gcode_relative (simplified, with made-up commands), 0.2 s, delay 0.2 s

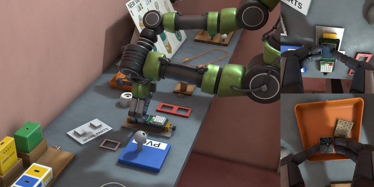R 623 -91 9, 17 0 -98, 0 -100 0, 33, tips 0 -25 129, 12 25 131, -12 25 131. L 508 159 33, 0 0 -100, 0 -100 0, 23, tips 0 21 130, 12 -19 131, -12 -19 131. Camera 157 1151 712, 30 -82 -49, -94 -35 2

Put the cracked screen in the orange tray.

T1 G91 G1 X-0.5 Y0.1 Z10.4 A0.0 B0.0 C0.0 S35.3
T2 G91 G1 X0.2 Y-0.6 Z0.1 A-0.2 B-0.1 C0.0 S8.3
T2 M100 (thumb) 0.0 2.2 1.3
T2 M100 (middle) 0.0 -0.7 1.0
